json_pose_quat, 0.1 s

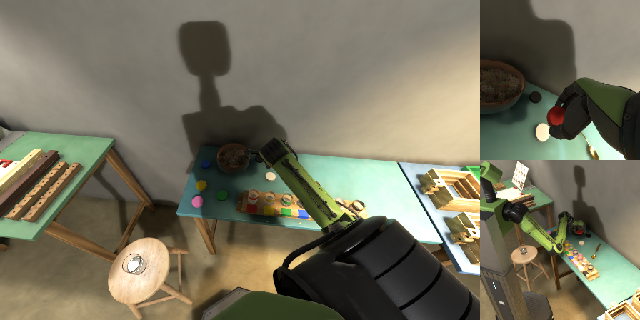R 486 -397 124, 7 -8 -99, 65 -75 10, 38, tips 15 18 124, 24 70 125, 6 71 125, -10 42 56. Base. Head -30 49. Camera 118 -39 701, 57 -33 -75, -50 -87 0
{"arm": {"position": [0.486, -0.397, 0.124], "rotation": [0.049, 0.935, 0.350, 0.019], "gripper": 0.038, "thumb": [0.015, 0.018, 0.124], "index": [0.024, 0.070, 0.125], "middle": [0.006, 0.071, 0.125], "ring": [-0.010, 0.042, 0.056]}, "base": [0.000, 0.000, 0.000], "head": [-0.525, 0.855]}

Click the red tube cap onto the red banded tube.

{"arm": {"position": [0.460, -0.349, 0.122], "rotation": [0.066, 0.892, 0.445, 0.035], "gripper": 0.023, "thumb": [0.017, 0.041, 0.119], "index": [0.022, 0.060, 0.122], "middle": [0.006, 0.061, 0.121], "ring": [-0.010, 0.043, 0.056]}, "head": [-0.523, 0.855]}
